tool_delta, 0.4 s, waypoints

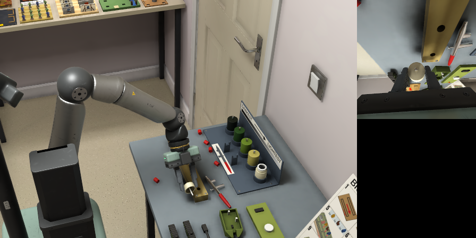R 43 1176 1091, 23 80 -56, 93 0 37, 36. Base. Camera 1241, 1 63 77, 100 -1 0

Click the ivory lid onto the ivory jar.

R495553493518536533497 B500500500
